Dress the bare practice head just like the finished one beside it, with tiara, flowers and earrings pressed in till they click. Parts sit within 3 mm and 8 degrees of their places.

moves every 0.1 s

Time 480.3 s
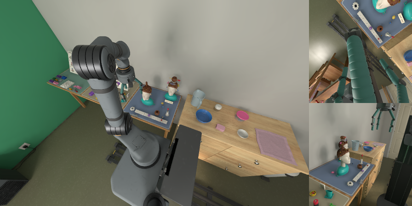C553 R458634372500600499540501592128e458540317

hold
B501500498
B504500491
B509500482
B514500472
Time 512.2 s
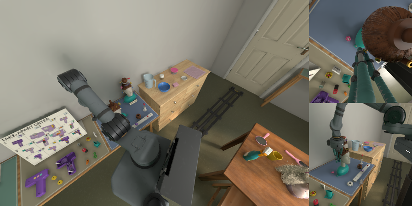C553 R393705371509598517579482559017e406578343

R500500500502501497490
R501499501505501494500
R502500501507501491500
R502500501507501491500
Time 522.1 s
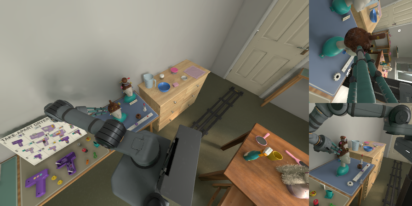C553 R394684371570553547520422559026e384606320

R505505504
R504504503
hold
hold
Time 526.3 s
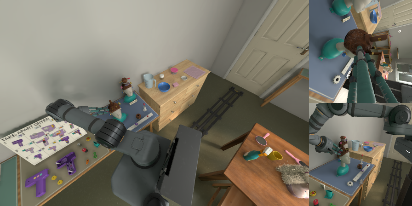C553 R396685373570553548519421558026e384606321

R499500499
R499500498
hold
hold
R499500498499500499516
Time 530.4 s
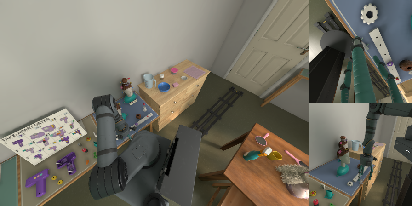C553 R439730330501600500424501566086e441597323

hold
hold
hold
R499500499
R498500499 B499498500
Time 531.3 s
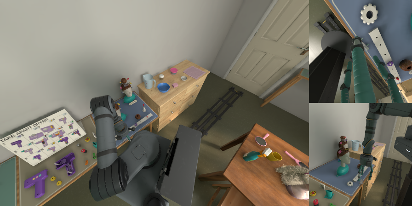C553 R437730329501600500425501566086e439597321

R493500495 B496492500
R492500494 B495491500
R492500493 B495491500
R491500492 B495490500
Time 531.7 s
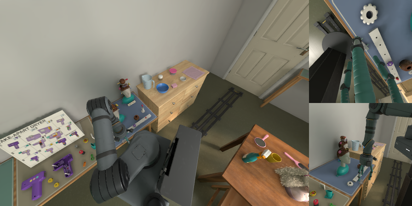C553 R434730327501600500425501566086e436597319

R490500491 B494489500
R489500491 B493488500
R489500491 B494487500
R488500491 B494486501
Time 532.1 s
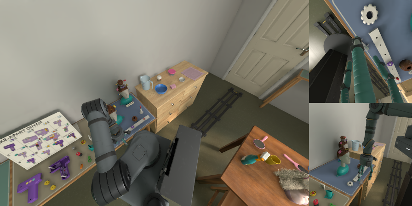C553 R429730322501600500425501566086e431597315

R487500491 B492486501
R488500489 B492486500
R489500488 B493485500
R486500489 B493485500
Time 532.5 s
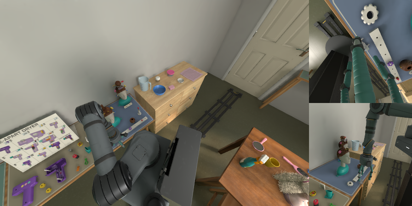C553 R424730318502600500425501566086e427597311

R485500490 B492485500
R487500489 B492485500
R488500489 B492485500
R487500489 B492485500
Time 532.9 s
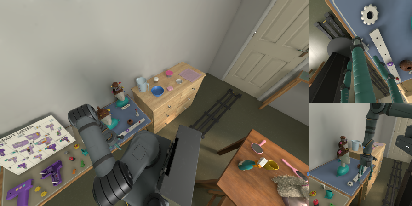C553 R418730313502600500425501566086e422597306

R487500490 B493485500
R488500490 B493486500
R488500491 B493487500
R489500490 B493487500
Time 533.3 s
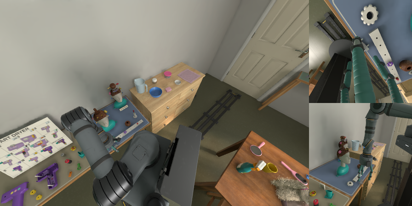C553 R413730309502600500425501566086e417597303

R489500491 B493487500
R490500492 B494488500
R490500493 B495489500
R491500492 B495490500
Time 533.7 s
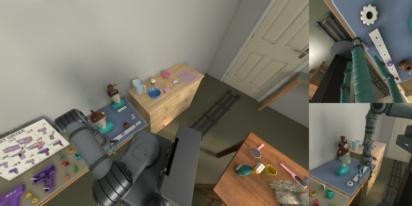C553 R409730305502600500425501566086e413597299

R492500493 B495491500
R493500494 B496492500
R494500495 B497493500
R495500496 B497494500
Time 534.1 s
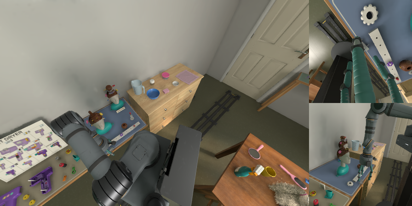C553 R406730303502600500425501566086e411597297

R496500497 B497496501
R497500497 B498497501
R498500498500500501500
hold
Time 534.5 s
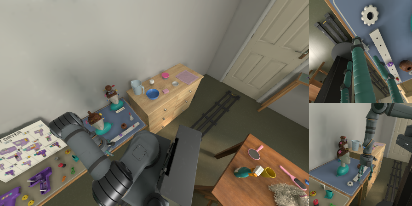C553 R405730302501600500425501566086e410597296

hold
hold
R500508499500499500500
R500515499500497500500
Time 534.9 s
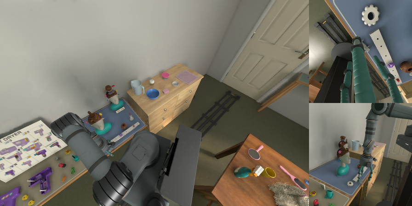C553 R405732302501600500424501565086e410598296

R500519500
R500518500500498499500
R500516500
R499513500500500500500
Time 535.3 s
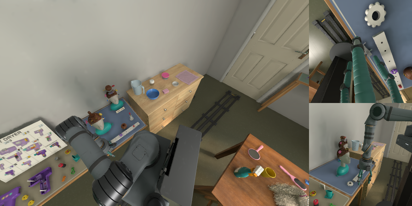C553 R405740302502600500422502563086e409606297

R500508500
hold
hold
hold
hold
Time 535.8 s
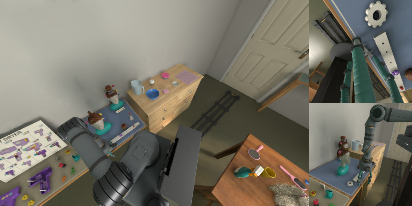C553 R405741302502600500423501563086e410608297

hold
R500500500500500500478
hold
hold
hold
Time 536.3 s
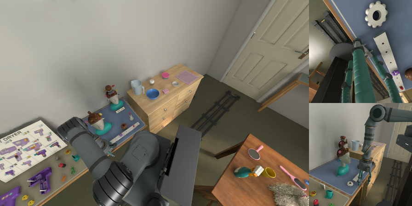C553 R405741302502600500423501563073e410608297

hold
hold
hold
hold
R500500500500500500507
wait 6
R500500499
hold
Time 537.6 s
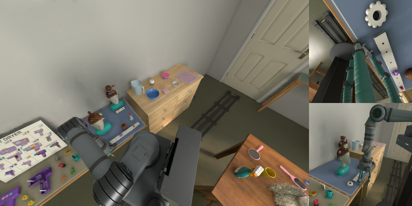C553 R405741302502600500423501563068e410608296

hold
hold
hold
R500489500
R500475501
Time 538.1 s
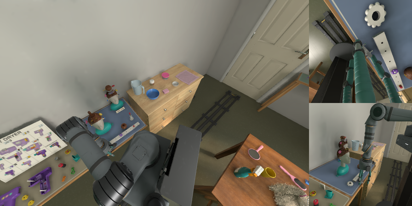C553 R405738302501600500423501563068e410606296

R499461505499501500500
R497452509499502500500
R496446513499503500500
R496443514499503499500
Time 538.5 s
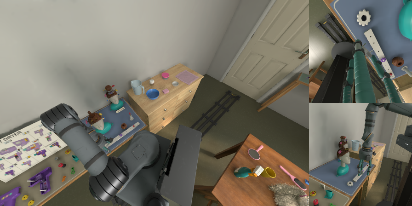C553 R403716306501600500425500566068e410587299

R496442515499503499500
R496442515499503499500e502444512
R497442516499503500500e498442523
R497441516499503499500e528452489
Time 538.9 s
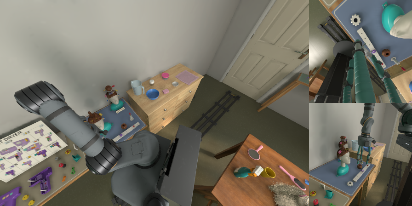C553 R401696311500600501427500569068e408564305

R497435519499504499500e545457476
R494418513496505500500e555453468
R483410508492505503500e553455469
R472417513491504504500
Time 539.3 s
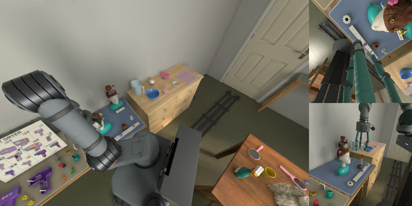C553 R397666322500600501432499573068e423549298

R469449530496503502500
R469478546499503500500
R464491552499503500500
R465500552
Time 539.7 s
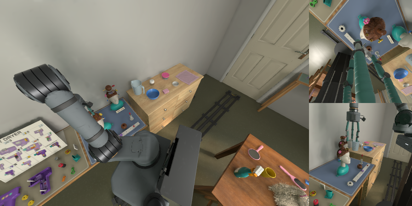C553 R385658340502600498435503576068e422550305

R467506549501502501500
R468508546
R473507537502502501500
R481505527
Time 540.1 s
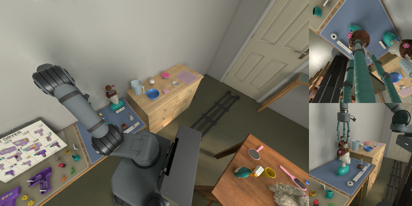C553 R372660357501600499437502577068e412560321

R491503514501501501500
hold
R500500501
hold
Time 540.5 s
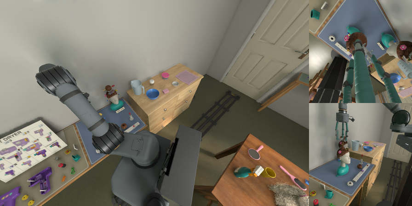C553 R371661359500600499437501578068e410562324

hold
R500505500
R500509500
R500510501
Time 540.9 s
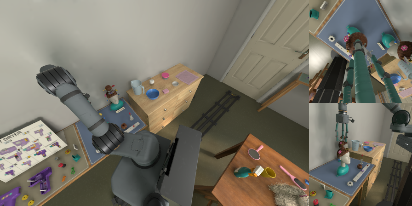C553 R371663360501600499437501577068e410563324

R499510501
R499509501
R499508500
R500508500
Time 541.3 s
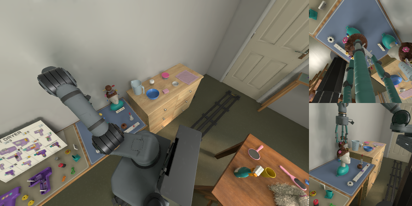C553 R370667360500600500437501578068e409565325

R500508500
R500508500
R500508500
R501508499
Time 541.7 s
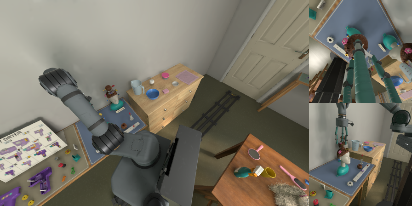C553 R370670360501600499437501578068e408566326

R501507499
R502506498
R503506497
R504506495
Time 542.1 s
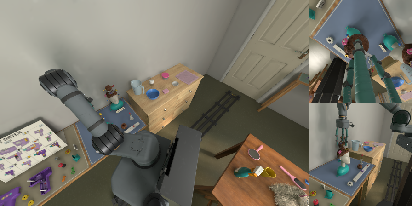C553 R371673359500600500437501578069e408567326

R504505494
R503502495
hold
hold
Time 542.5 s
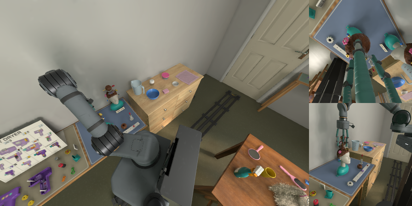C553 R372674358500600500437501578068e408567325

hold
R500491500
R499482500
R500472499500499500500
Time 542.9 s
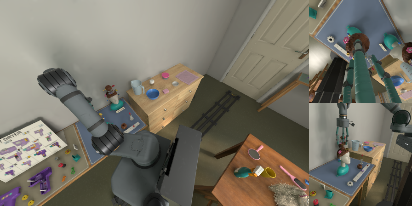C553 R372669358501600499437501577068e409565325

R504469495
R513475485500499498500
R521487476500499497500
R521511475499499498500
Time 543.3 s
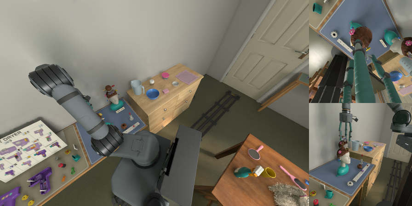C553 R376660352502600500436501577068e414557318

R516532481499499498500e496506492
R510536489
R505526493
R504512495500499499500
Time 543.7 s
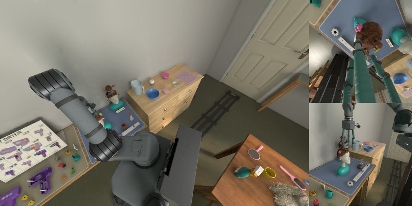C553 R382674346504600499435503576068e412560316

hold
R500500500500500500500
hold
hold
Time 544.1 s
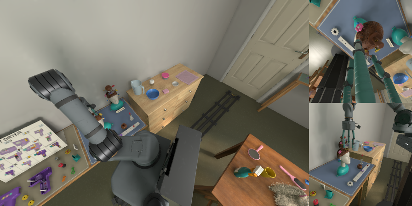C553 R382674346504600499435504576068e412561316

hold
R501507500499501501500
R501513500498502502500
R500514500
